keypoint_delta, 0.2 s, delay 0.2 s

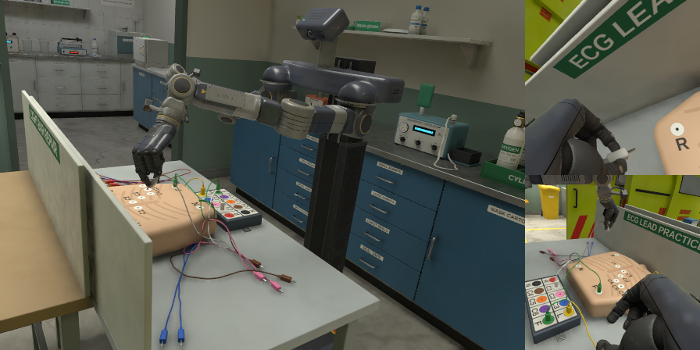R -264 332 1524, 44 85 -30, -25 -20 -95, 11, tips 15 28 124, 15 65 125, 7 44 74, -10 40 66, -21 39 59. L -239 365 943, 14 99 -3, 57 -5 82, 1, tips 16 -35 124, 16 -58 125, 6 -45 63, -10 -43 56, -22 -42 51. Base. Camera 590, 3 33 94, 100 -10 0

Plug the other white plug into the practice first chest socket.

R500500500501501504499499496t500500500i500500500m500500500r500500500l500500500 L439517621537472406534470422t502490497i502511496m500500500r500500500l501501500 B500500500
